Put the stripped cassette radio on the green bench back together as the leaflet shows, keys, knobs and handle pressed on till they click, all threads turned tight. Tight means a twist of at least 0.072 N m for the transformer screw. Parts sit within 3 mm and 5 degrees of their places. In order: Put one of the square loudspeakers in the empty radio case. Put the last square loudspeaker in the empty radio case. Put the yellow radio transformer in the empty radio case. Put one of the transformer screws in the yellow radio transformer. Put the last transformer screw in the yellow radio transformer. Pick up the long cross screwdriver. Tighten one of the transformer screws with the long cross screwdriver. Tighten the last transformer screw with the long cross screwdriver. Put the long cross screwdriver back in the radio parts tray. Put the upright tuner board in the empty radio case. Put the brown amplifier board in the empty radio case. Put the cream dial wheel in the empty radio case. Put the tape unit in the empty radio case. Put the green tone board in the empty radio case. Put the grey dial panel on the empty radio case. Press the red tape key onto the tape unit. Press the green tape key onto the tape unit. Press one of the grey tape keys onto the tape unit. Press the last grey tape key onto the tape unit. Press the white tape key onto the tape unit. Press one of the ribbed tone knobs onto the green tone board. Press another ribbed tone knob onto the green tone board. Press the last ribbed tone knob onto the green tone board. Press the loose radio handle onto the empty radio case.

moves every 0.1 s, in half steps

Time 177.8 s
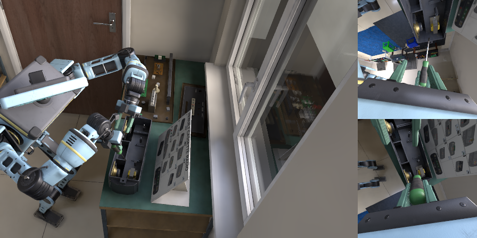C548 R469797459528594521595475484029e405773394 L470796484476569432585481451053e466779594

R474500511491438474500 L489494485488512511500
R472500510490438472500 L491496486488510511500
R471502512488438471500 L492496488489510509496
R472502513487440470500e479514476 L494496489491508508500
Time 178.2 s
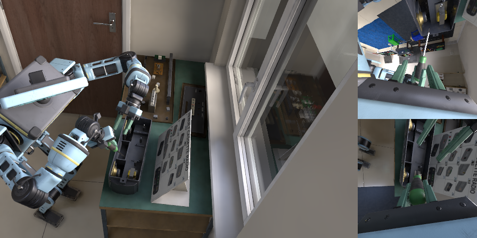C548 R463797461537588529584455530029e401778388 L468795481465560428582482445049e468783592

R474500511484442470500 L494496489492508506500
R475498510483446468500 L494500492493506505500
R476500508486452471500 L496500496495504503500
R482502508490464478500 L497498497497504503500
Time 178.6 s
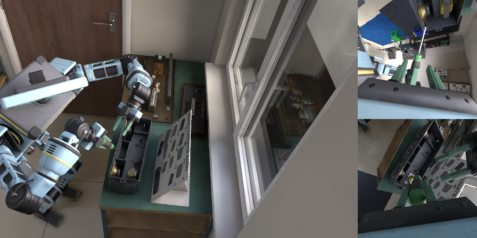C548 R458797463544583535552445565029e397781384 L467794479460555427580482442049e469786591

R490500505492476485500 L499498499497502503500
R496500502495488493500
R497500500 L500500500
hold
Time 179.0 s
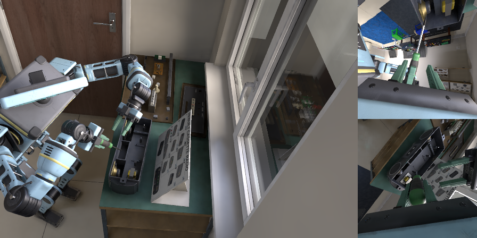C548 R456797464546581537541444572029e396783382 L466794479458554427580483442049e469786590

hold
hold
L494506492500500500497
L485514484
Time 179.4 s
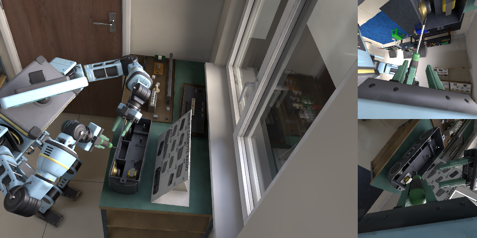C548 R456797464546581537541444572029e396783382 L465795478458554427580483442046e469786590

L476522473
L472528465500500500495
L475530462
L477528463
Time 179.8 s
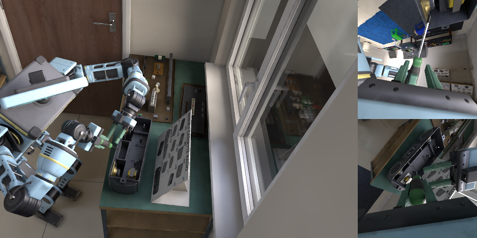C548 R456797464546581537541444572029e396783382 L460801470458554427580483442041e471788586

L481522470
L487514478
L494508489
hold
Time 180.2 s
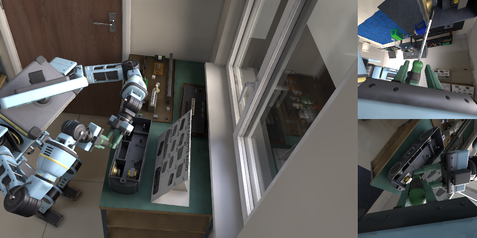C548 R456797464546581537541444572029e396783382 L458804466458554427580483442041e472788582

hold
L500500500500500500460
hold
hold
hold
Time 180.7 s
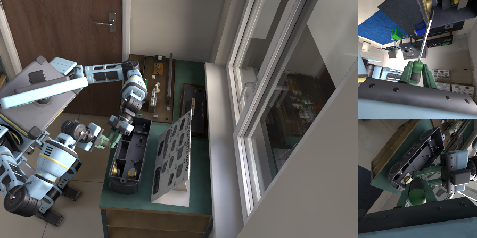C548 R456797464546581537541444572029e396783382 L458804466458554427580483442026e472788582

hold
hold
R500500500500500497514
hold
R500500500500500500500
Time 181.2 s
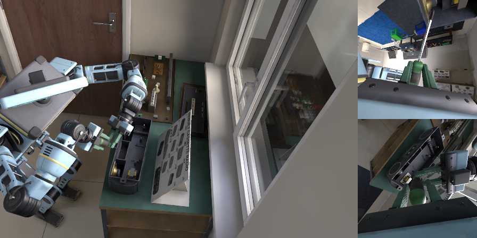C548 R456797464547580537541443572043e396783382 L457804466458554427580483442025e472788582

hold
R497492497
R488480492
R478464483
